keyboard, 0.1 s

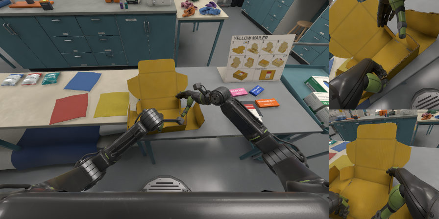R 79 529 407, -62 77 -17, -11 13 98, 96, tips 15 -26 115, 21 118 117, 5 118 118, -12 121 113, -28 116 94. L -26 578 289, 1 98 -18, -1 -18 -98, 0, tips 17 -43 122, 22 -56 124, 4 -54 124, -12 -52 120, -27 -54 109. Base. Head 0 54. Camera 1429, 0 81 59, 100 0 0

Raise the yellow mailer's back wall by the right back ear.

R> d2 f3 s12 i1 thumb 0 2 1 index 0 -2 1 middle 0 -1 1
